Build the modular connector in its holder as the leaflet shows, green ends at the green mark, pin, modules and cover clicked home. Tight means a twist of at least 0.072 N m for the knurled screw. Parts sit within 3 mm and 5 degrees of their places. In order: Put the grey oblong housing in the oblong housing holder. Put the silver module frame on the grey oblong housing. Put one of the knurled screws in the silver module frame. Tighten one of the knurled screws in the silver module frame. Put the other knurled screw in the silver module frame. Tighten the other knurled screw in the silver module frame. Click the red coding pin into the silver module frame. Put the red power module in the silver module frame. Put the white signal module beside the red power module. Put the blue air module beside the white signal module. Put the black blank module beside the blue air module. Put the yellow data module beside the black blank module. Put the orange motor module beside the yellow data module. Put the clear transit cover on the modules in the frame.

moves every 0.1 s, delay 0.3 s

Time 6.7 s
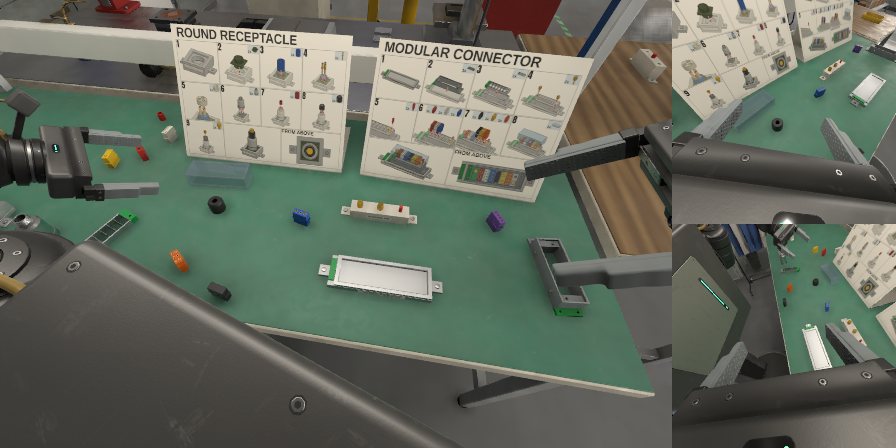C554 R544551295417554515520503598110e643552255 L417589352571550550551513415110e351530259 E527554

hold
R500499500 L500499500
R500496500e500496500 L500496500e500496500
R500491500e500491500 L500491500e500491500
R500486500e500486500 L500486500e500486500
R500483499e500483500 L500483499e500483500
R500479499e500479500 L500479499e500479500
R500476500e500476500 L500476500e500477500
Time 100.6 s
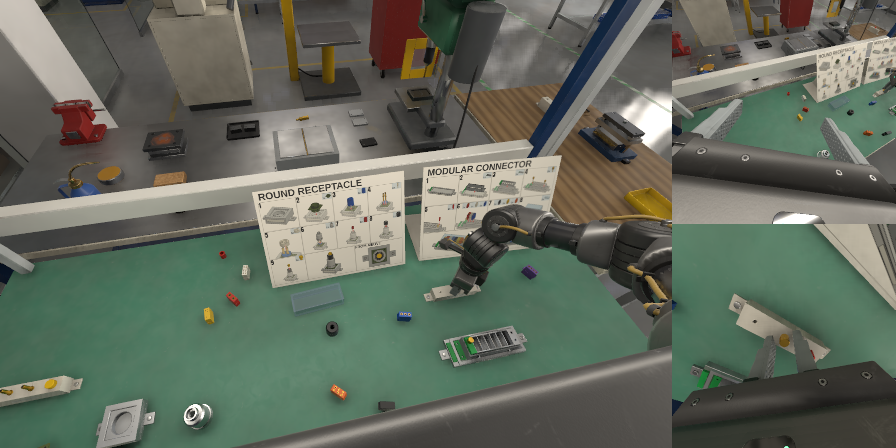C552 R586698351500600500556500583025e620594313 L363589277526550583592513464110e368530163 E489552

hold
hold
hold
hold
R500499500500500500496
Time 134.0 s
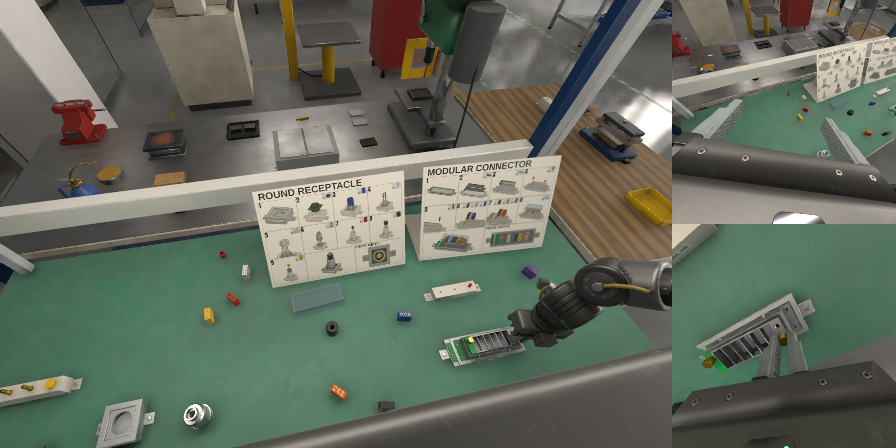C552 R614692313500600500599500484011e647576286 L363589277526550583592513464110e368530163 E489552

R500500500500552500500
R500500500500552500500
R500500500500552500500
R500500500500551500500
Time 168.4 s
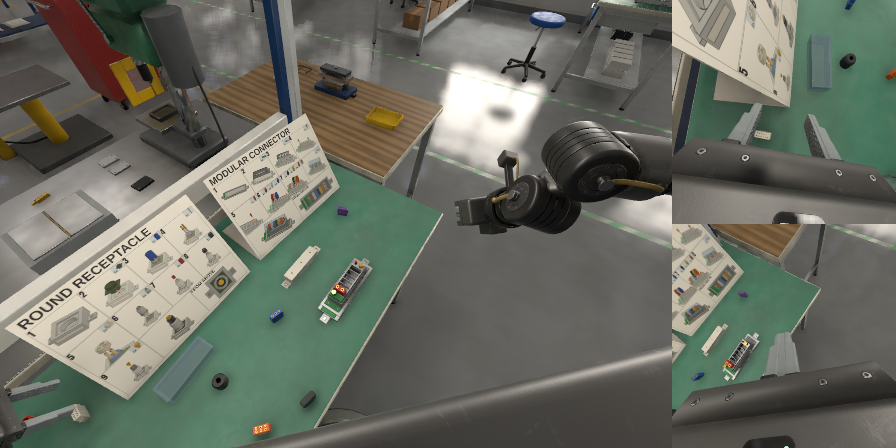C552 R567622360489579561598500518000e635560313 L360671277536582544577500436060e341557216 E489552

L499525500e502519519
L501515499500500500500e502512510
hold
hold
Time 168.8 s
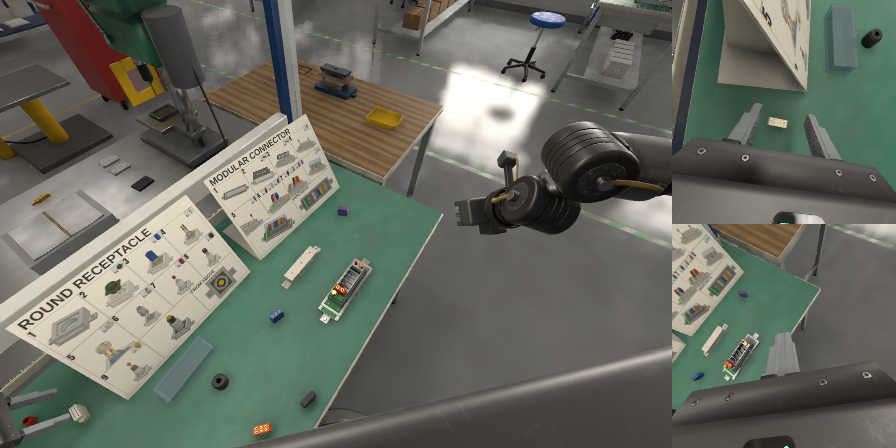C552 R567623360489579561598500518000e635560313 L353684276536583542576500435060e341566224 E489552

hold
L500509501500500500486
L500518502
L500522502
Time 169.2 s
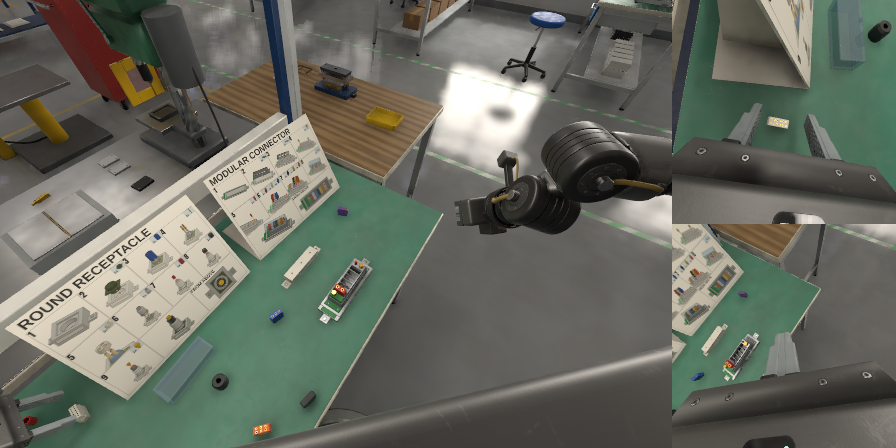C552 R567623360489579561598500518000e635560313 L353688275536583542576500435060e342569227 E489552

L499520501
L499517500
L500513500
L500507500
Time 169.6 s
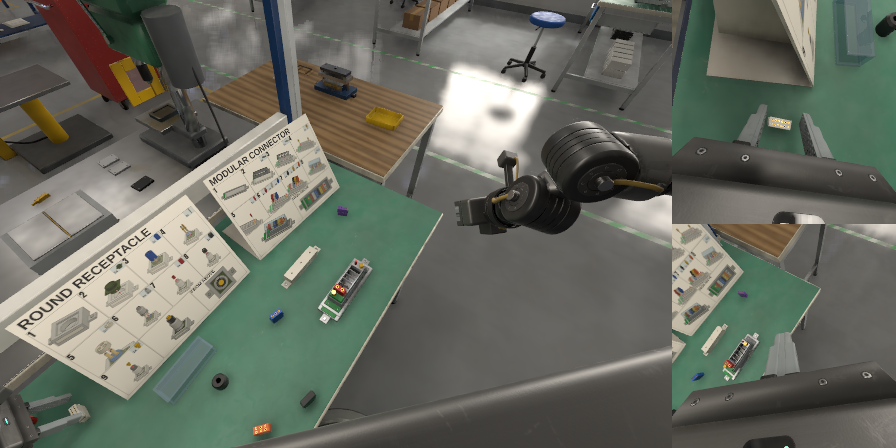C552 R567623360489579561598500518000e635560313 L353694276537583542576500435046e343575230 E489552

hold
hold
L500500500500500500460
L500500500500500500460
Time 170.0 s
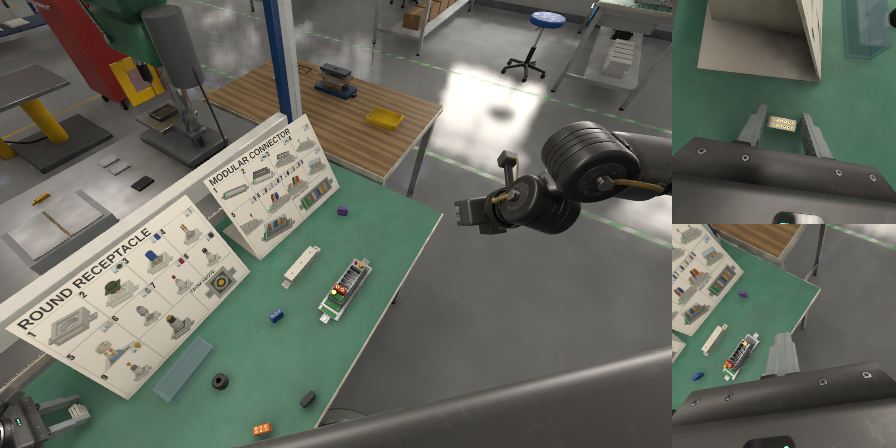C552 R567623360489579561598500518000e635560313 L352699276537583542576500435046e345580233 E489552

L500499500500500500460
L500499500500500500490
L500499500500500500490
L500494500500500500490
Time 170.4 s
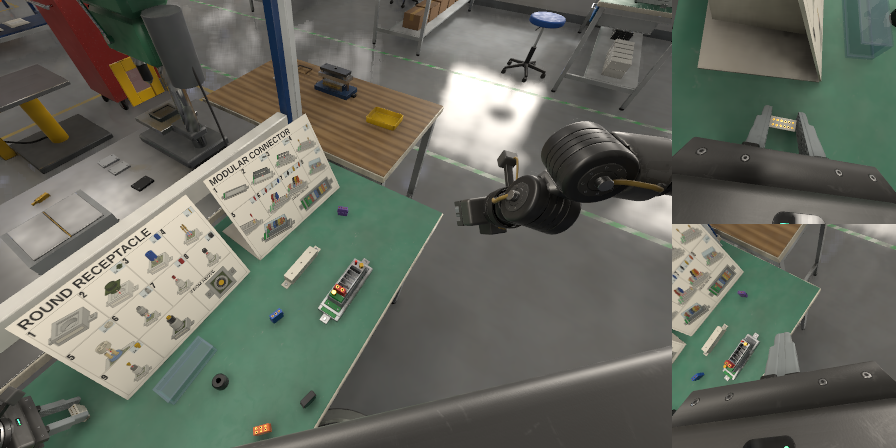C552 R567623360489579561598500518000e635560313 L352699276536583542576500435033e345580233 E489552

L500488500
L500480499
L501477499
L500483500
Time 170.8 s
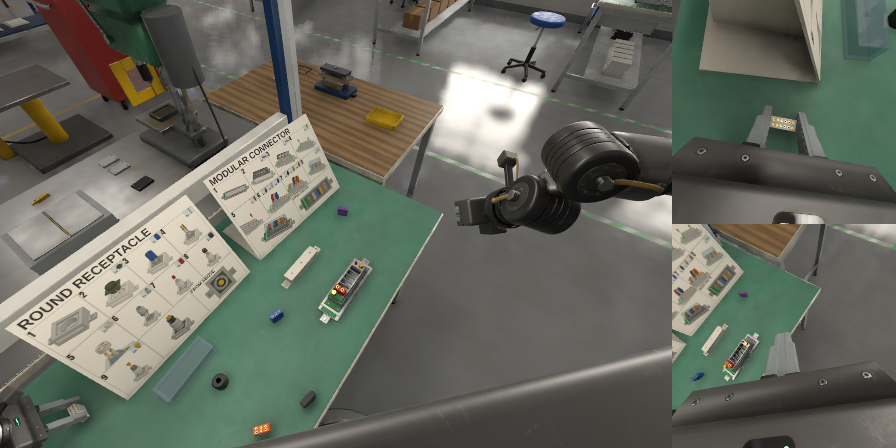C552 R567623360489579561598500518000e635560313 L352697276536583543576500435033e344578231 E489552

L500494500500500500500
L500499500
hold
L500498500
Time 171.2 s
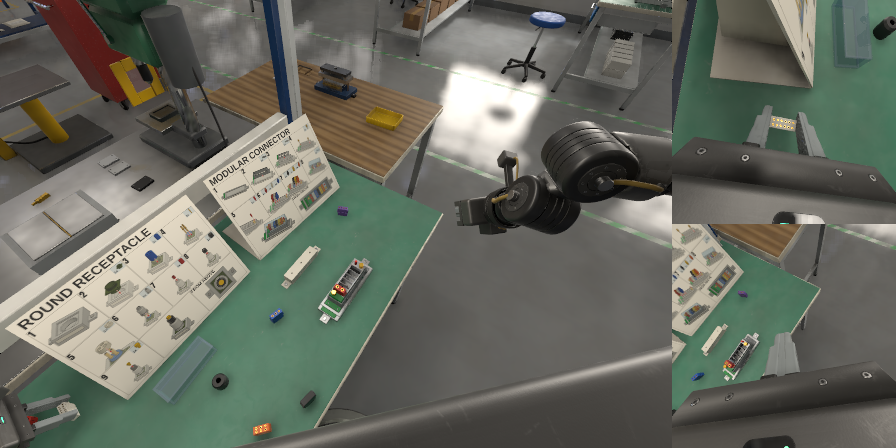C552 R567623360489579561598500518000e635560313 L352690276536583542576500435033e342572229 E489552

L500486500
L501471500
L504460501
L509454504
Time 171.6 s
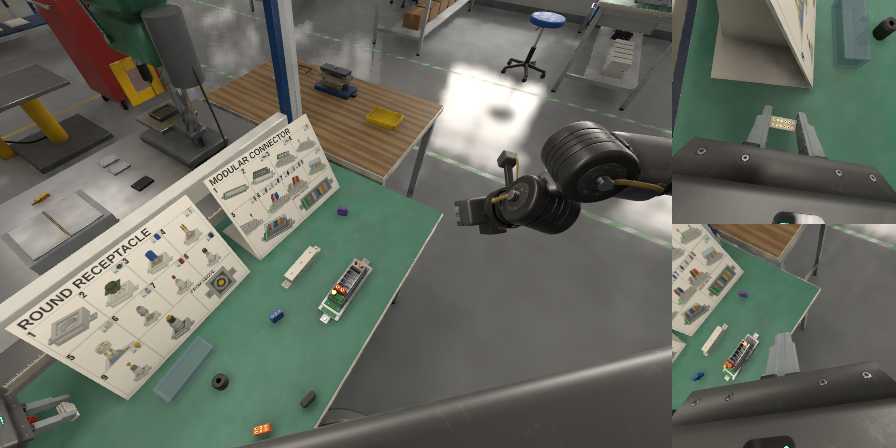C552 R567623360489579561598500518000e635560313 L353688276536583543576500435033e342569227 E489552

L519456509500499500500
L530462515
L540475520500499499500
L545487523
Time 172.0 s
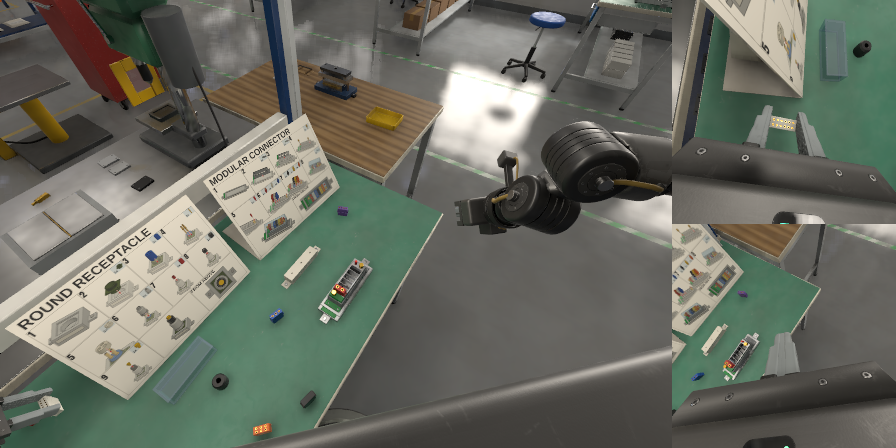C552 R567623360489579561598500518000e635560313 L355672277535583543576501435033e340560219 E489552

L548497525
L549503525500499500500
L549505524
L550505524e501518537
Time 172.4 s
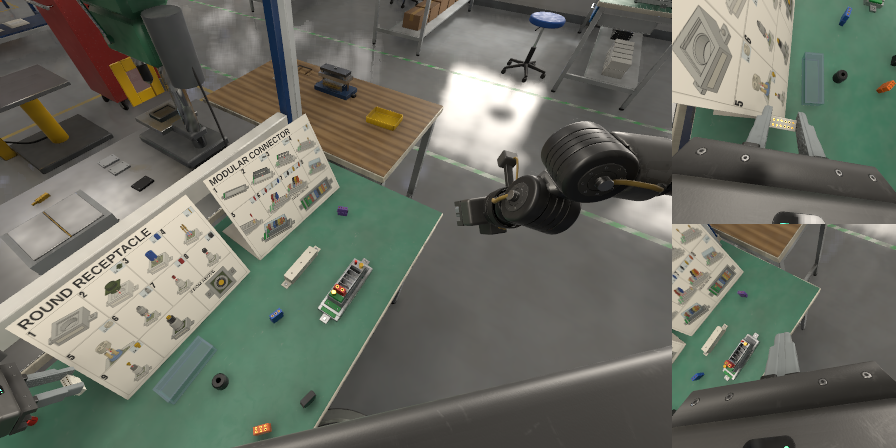C552 R567623360489579561598500518000e635560313 L372663286535583543577500436033e340556215 E489552

L549505524500499500500
L549505525
L549505524500499499500
L548505524
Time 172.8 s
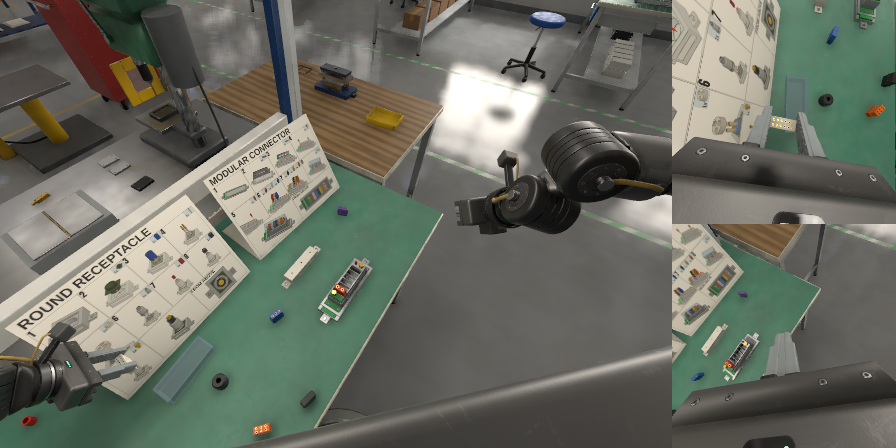C552 R567622360489579561598500518000e635559313 L396665298534583544578501437033e341565233 E489552

L548505524500499500500e516522547
L549505524e520522550
L549505524500499500500e524522549
L549506523500499500500e528522547
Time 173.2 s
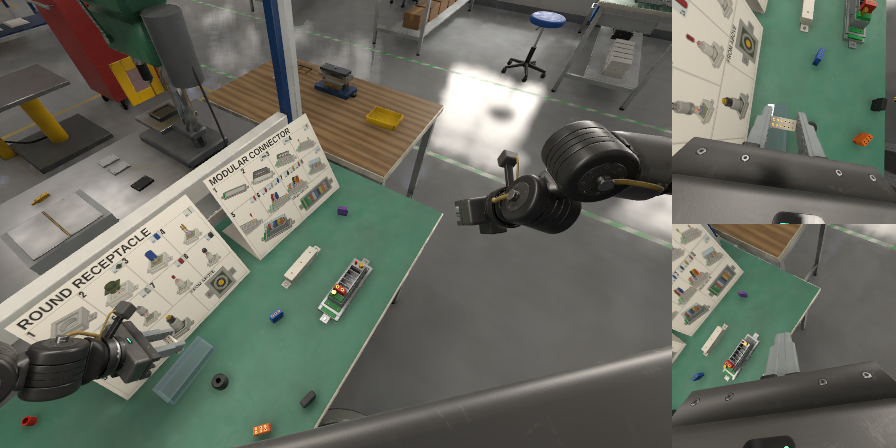C552 R567622360489579561598500518000e635559313 L414668306535583544579500438033e344572246 E489552

L549505524e531520546
L548505524500499500500e534518545
L548505524e538516544
L548505524500499500500
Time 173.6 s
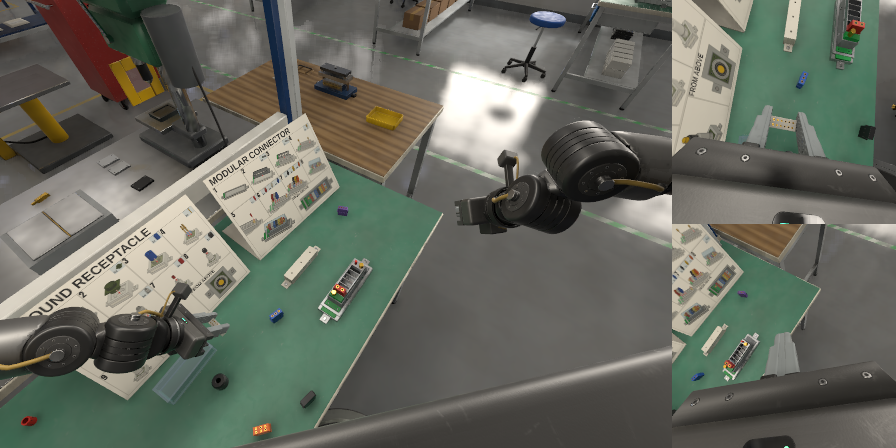C552 R567622360489579561598500518000e635559313 L437670318534583544580500439033e357583271 E489552

L549505524500499500500
L549505524500499500500
L549505523500499500500
L548505523
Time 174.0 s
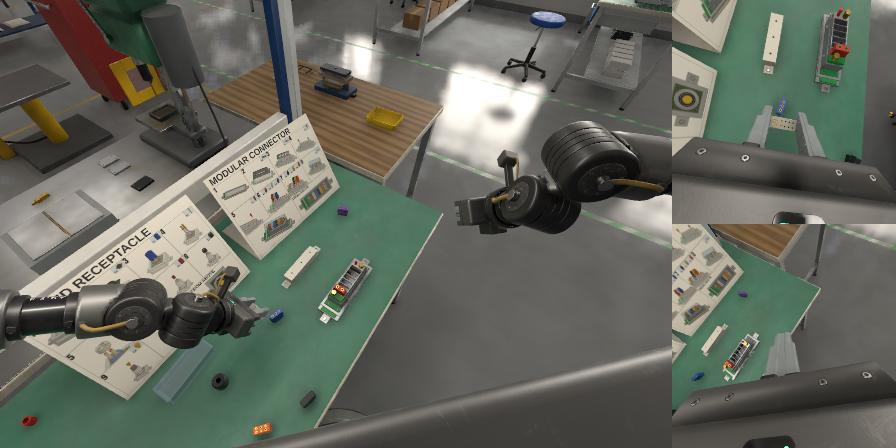C552 R567622360489579561598500518000e635559313 L455672327533583545580500440033e369589285 E489552

L548505523500499500500
L547504523e550506523
L545504522500499500500
L541505521
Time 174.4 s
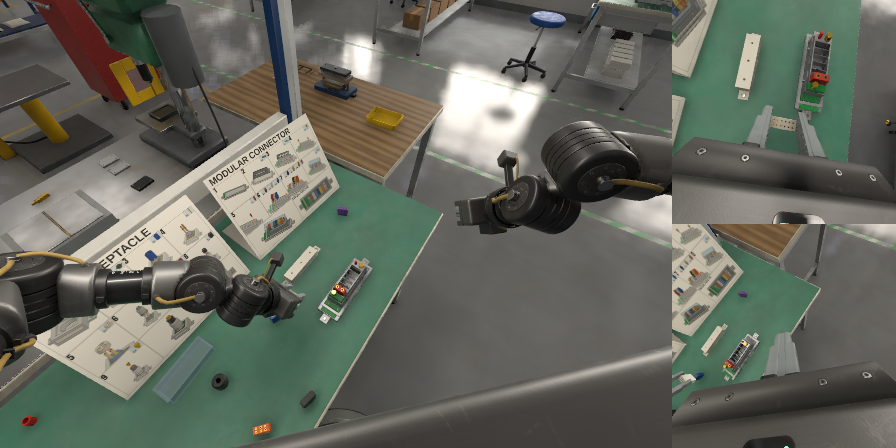C552 R567622360489579561598500518000e635560313 L476675338533583545581500442033e389594299 E489552

L537505518501499500500
L532505515501499500500
L526506512
L520507510
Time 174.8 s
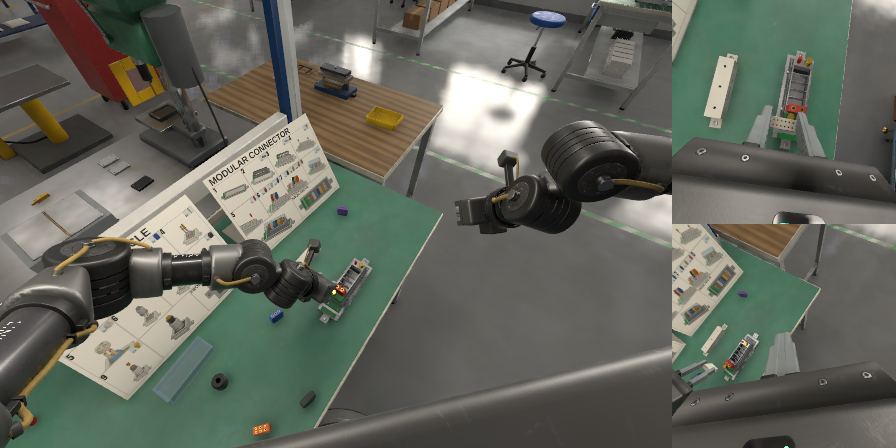C552 R567622360489579561598500518000e635559313 L495677347532583545582500443033e409597306 E489552

L510504505
L503501501
hold
hold
